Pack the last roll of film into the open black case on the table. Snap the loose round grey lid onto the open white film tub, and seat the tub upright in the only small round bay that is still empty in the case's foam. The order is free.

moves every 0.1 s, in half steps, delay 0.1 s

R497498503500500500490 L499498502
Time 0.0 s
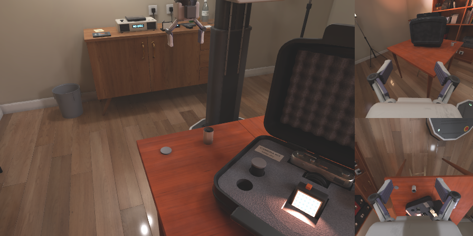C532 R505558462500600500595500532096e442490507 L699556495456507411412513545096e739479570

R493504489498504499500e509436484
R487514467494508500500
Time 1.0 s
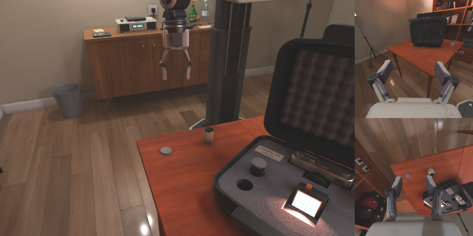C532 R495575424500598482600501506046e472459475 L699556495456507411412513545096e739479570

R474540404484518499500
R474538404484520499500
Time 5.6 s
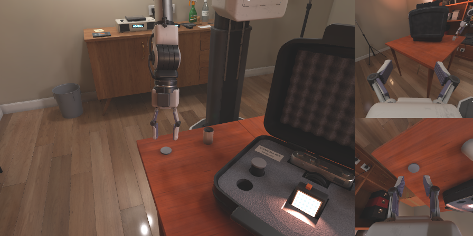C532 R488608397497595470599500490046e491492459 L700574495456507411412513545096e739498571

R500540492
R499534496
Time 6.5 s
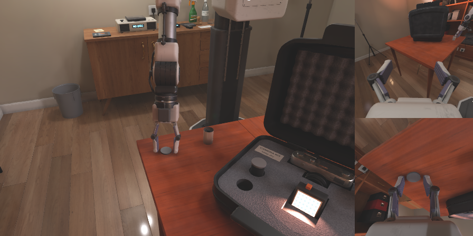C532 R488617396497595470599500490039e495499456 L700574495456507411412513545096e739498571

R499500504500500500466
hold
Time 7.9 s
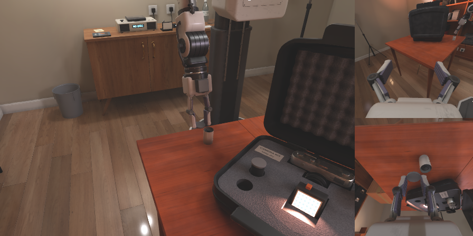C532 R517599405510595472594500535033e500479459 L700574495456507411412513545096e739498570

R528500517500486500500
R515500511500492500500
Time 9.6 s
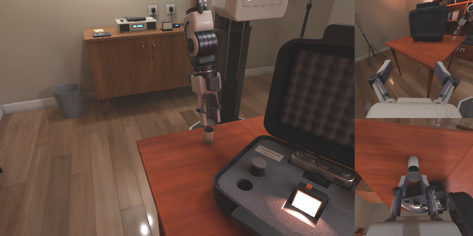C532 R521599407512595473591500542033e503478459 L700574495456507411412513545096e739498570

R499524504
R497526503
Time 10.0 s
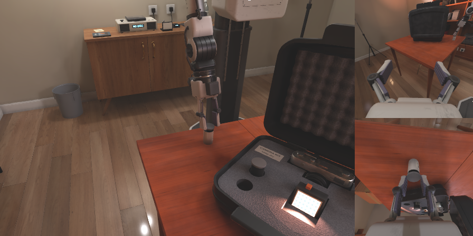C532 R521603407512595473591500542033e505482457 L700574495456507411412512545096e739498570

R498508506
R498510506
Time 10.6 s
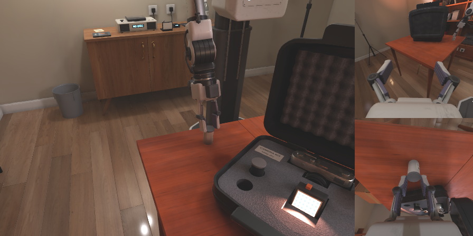C532 R521604407512595472591501542033e505483456 L700574495456507411412513545096e739498570

hold
hold
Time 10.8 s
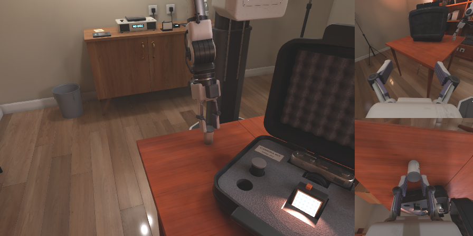C532 R521605407512595472591501542033e505483456 L700574496456507411412513545096e739498569

R498508506
R498500506503500499511
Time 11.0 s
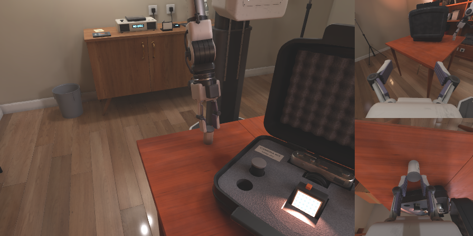C532 R521604407512595472591501542033e505483457 L700574495456507411412513545096e739498569

R498498506
hold
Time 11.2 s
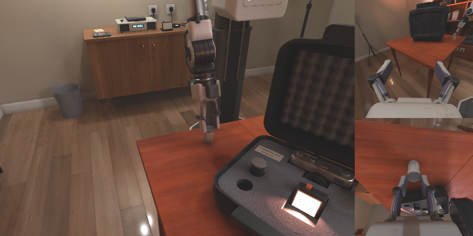C532 R521605407513595473591500542044e505483457 L700575495456507411412512545096e739498570

hold
R498494506498500499500
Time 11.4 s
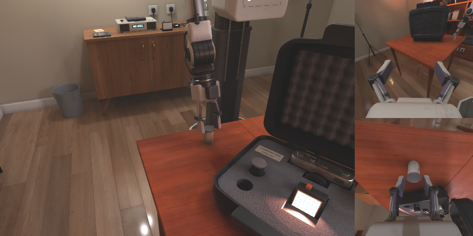C532 R521605407513595473591499542044e505483457 L700574495456507411412513545096e739498570

R496498505492500498500
R500500506489500494500
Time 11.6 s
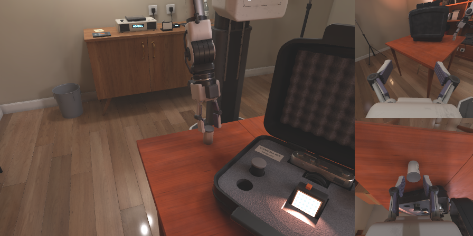C532 R521605407513595472591500542044e504483457 L700574495456507411412513545096e739498571

R502500507488502492500
R498498508485506493500
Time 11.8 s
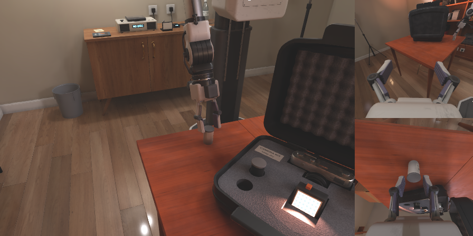C532 R521605407516594468591499542044e502483457 L700574495456507411412513545096e739498570

R495500509479512493500
R495502509477516493500
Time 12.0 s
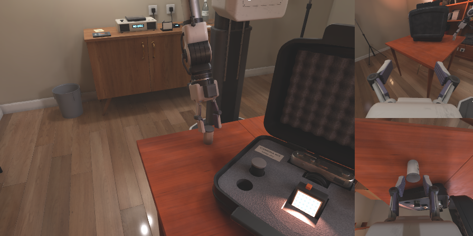C532 R521605407517591462592499539044e500483458 L700574495456507411412513545096e739498570

R498504508476518490500
R499502504482514492500
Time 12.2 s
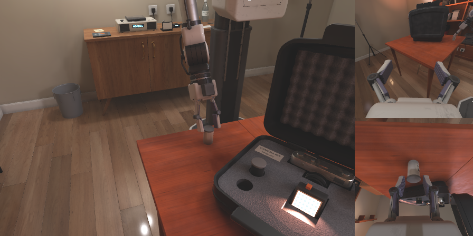C532 R521606408517587453594500533044e499485458 L700574495456507411412513545096e739498570

hold
hold
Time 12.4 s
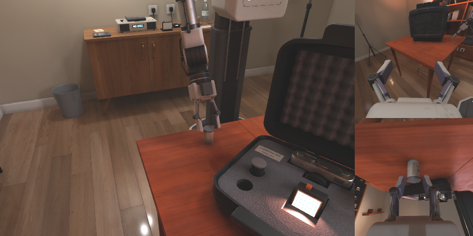C532 R521606408517584448596499529044e498485458 L700574495456507411412513545096e739498570

hold
R499498502500500500460
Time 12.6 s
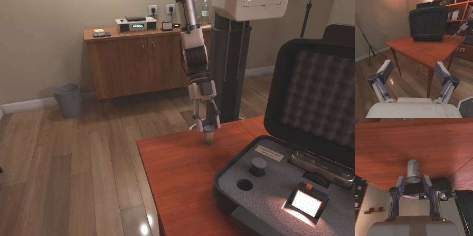C532 R521606408517583447596499529044e498486458 L700574495456507411412513545096e739498570

R499498502500500500460
R499498502500500500460
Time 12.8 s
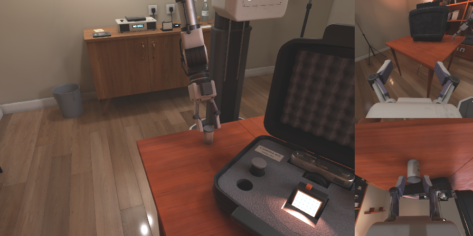C532 R521606408517583447596499529033e498486458 L700574495456507411412513545096e739498570

R499500502500500500467
hold
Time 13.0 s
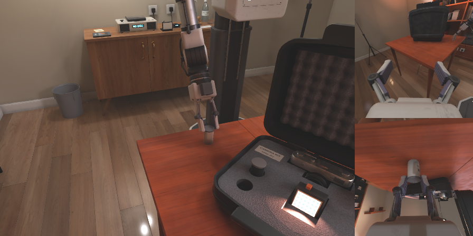C532 R521606408516583447596499529032e498486458 L700574495456507411412513545096e739498570

hold
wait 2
R499476497500504500500
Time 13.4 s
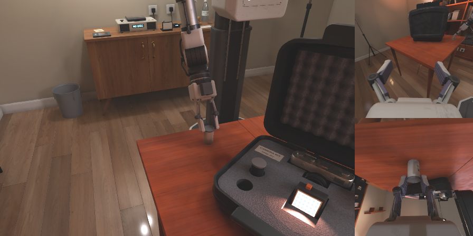C532 R521606408516583447596499529032e499486458 L700574495456507411412513545096e739498570

R500448492500506500500
R504422482
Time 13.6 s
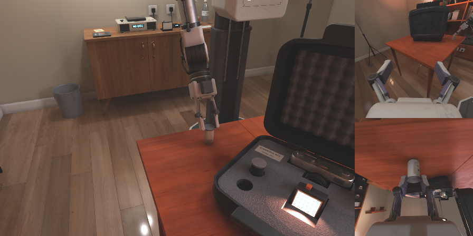C532 R521601407515583447596499527032e497482459 L700574495456507411412513545096e739498570

R507412473
R511416451
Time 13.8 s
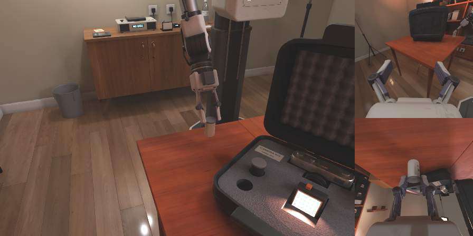C532 R521592404515583447596499526032e495475462 L700574495456507411412513545096e739498570

R514432429498502499500
R518458411498504499500
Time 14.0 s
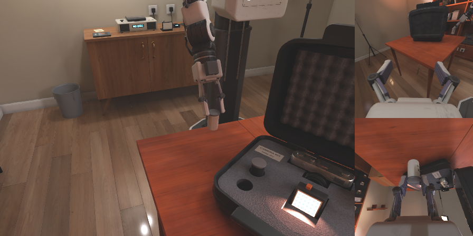C532 R523584397515583447597499526032e499471463 L700574495456507411412513545096e739498570

R520482404500504500500
R521494400500506500500
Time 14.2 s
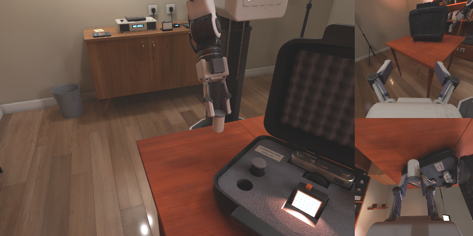C532 R526582386514584447597499524032e506473460 L700574495456507411412512545096e739498570

R521496400
R521494400496504499500
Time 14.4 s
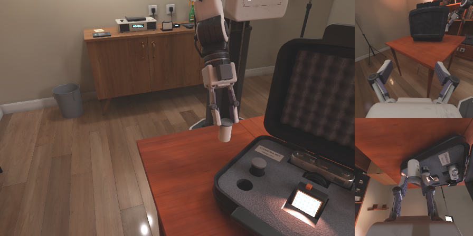C532 R528583375513584447597499523032e514478456 L700574495456507411412512545096e739498570

R521496400496504499500
R520498410497506501500
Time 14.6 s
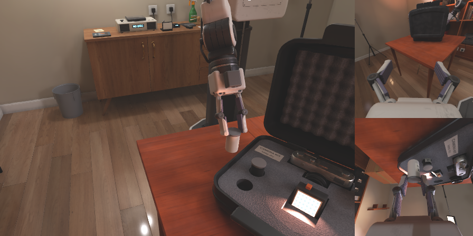C532 R530582367513584447598499522032e517481455 L700574495456507411412513545096e739498570

R516500423497506501500
R509500446
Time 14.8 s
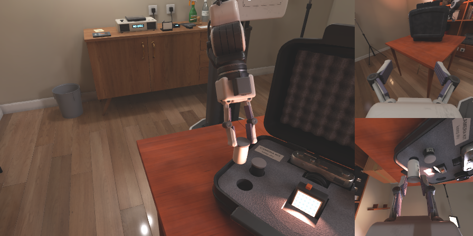C532 R533582355511584447598499519032e525493451 L700574495456507411412512545096e739498571

R504500468498504499500
R500500485
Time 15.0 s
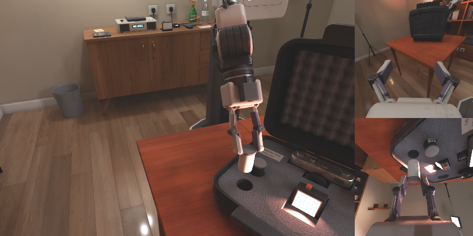C532 R534582351511584446598499518032e526499450 L700574495456507411412512545096e739498571

R499498496
hold
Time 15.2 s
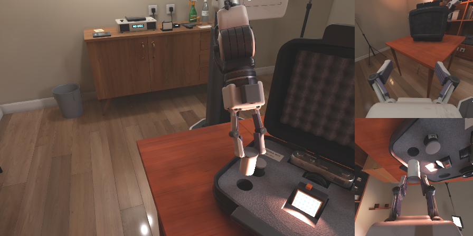C532 R534582350511583446598499518032e527500450 L700574495456507411412513545096e739498571

hold
hold
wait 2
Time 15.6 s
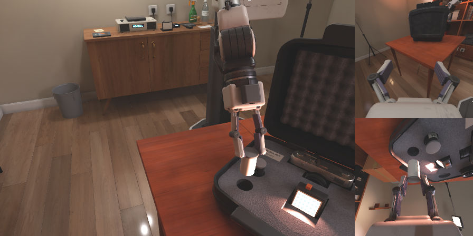C532 R534582350510583446598499518032e527500450 L700574495456507411412513545096e739498571

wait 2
R499516504
R499536504
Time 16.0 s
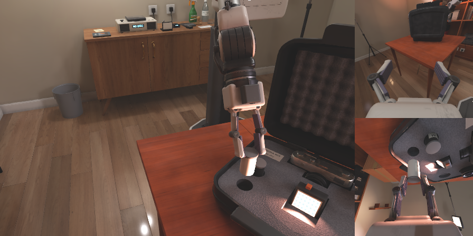C532 R534583350510583446598499518032e527501450 L700574495456507411412513545096e739498571

R499548504
R499548504
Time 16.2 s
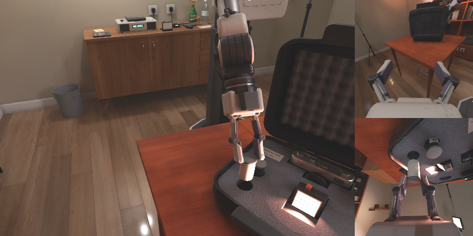C532 R534589350510583446598499518032e528506450 L700574495456507411412512545096e739498571

R499546504
R499540504
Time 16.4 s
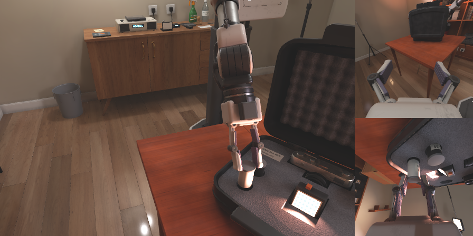C532 R534594350510583446598499518032e528511450 L700574495456507411412513545096e739498571

R499530504
R499520504
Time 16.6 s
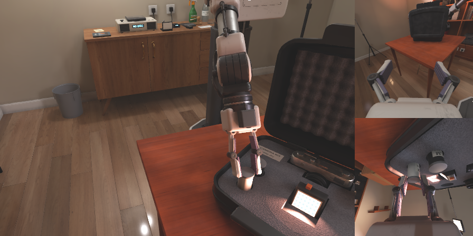C532 R534597350510583446598499518032e528514450 L700574495456507411412513545096e739498571

R499510504
hold
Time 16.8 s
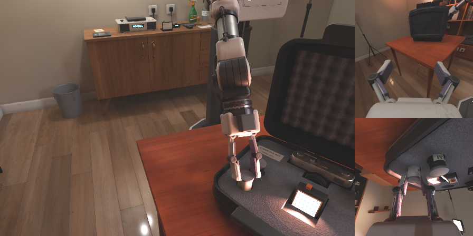C532 R534599350510583445598499518032e529517450 L700574495456507411412513545096e739498571

hold
hold
R499500504500500500500
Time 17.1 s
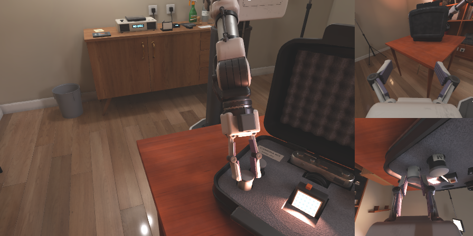C532 R534599350510583445598499518032e529517450 L700574495456507411412513545096e739498570

hold
hold
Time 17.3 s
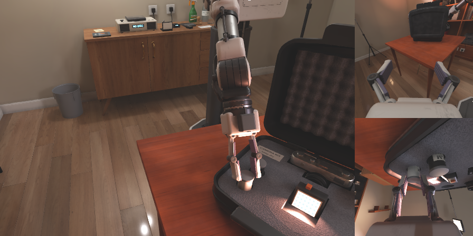C532 R534599350510583445598500518032e529517450 L700574495456507411412513545096e739498570

hold
R497500503500500500513
hold
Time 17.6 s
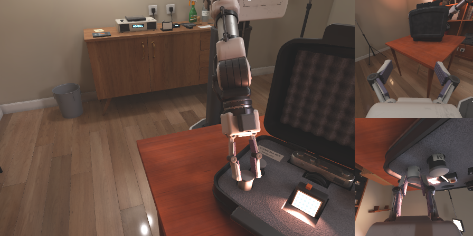C532 R534599350510583445598500518033e529517450 L700574495456507411412513545096e739498570

hold
hold
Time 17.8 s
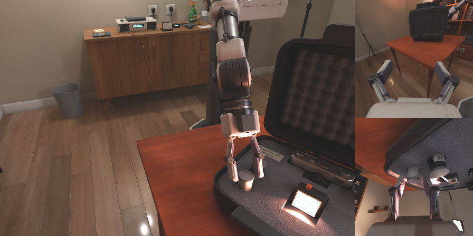C532 R534599350510583445598500518046e529517450 L700574495456507411412512545096e739498571

R498490506
R498474506
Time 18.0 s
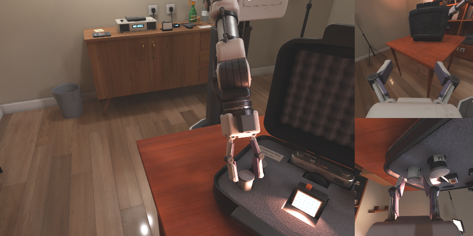C532 R534599350510583445598500518046e529516450 L700574495456507411412513545096e739498571

R497456510
R496436518
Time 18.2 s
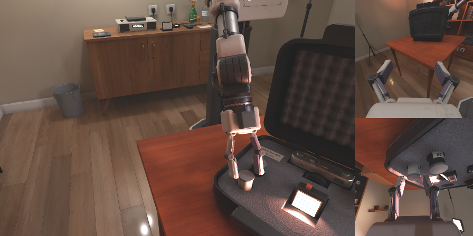C532 R534594351510583445598500518046e528510450 L700574495456507411412513545096e739498571

R494426525500500500540
R494424532502500501540
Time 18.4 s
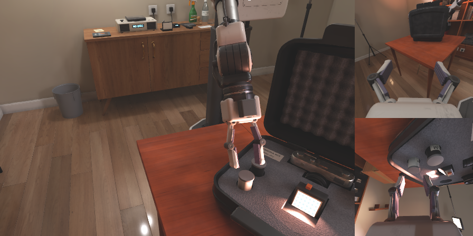C532 R533587353510583445598500517047e526499450 L700574495456507411412513545096e739498571

R493434536503500499540
R493448529501500498533
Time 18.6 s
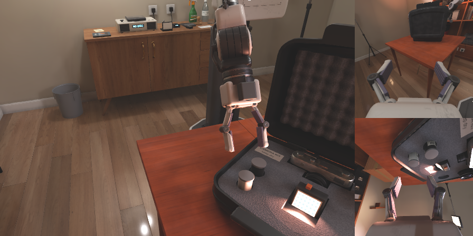C532 R533579357510583445598499518086e524490452 L700574495456507411412513545096e739498571

R493466521
R496484511502500501500
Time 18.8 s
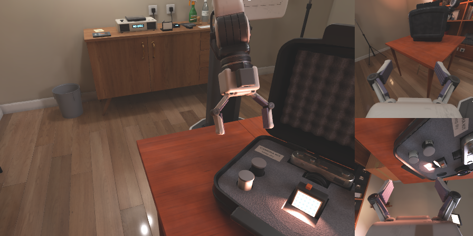C532 R532576359511583445598499518096e523484453 L700574495456507411412513545096e739498570

R499494504
hold
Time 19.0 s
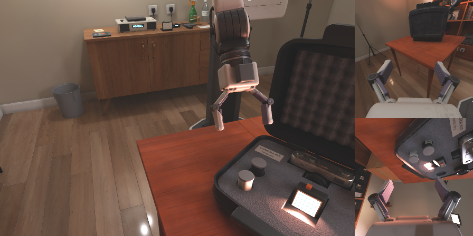C532 R532575359510583445598499518096e522484453 L700574495456507411412513545096e739498570

hold
hold
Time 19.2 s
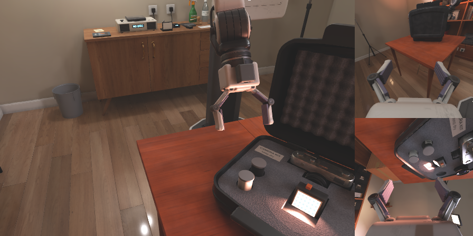C532 R532575359510583446598499518096e523484453 L700574495456507411412513545096e739498570

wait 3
R498500499
hold
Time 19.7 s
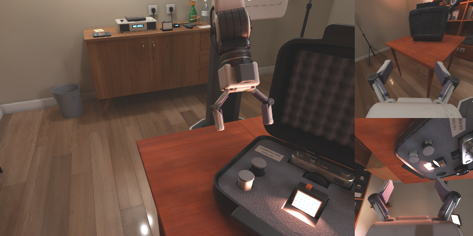C532 R532575359510583446598499518096e523484453 L700574495456507411412513545096e739498570

hold
hold
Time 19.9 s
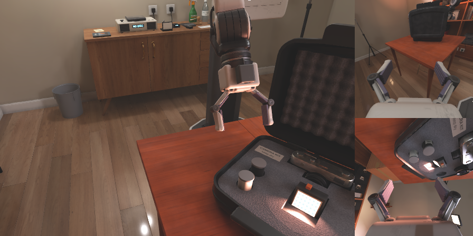C532 R532575359510583446598499518096e523484453 L700574495456507411412513545096e739498570

hold
hold
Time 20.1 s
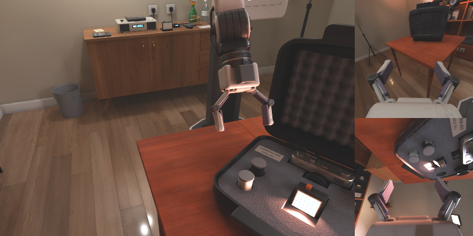C532 R532575359510583446598499518096e523484453 L700574495456507411412513545096e739498571

hold
hold
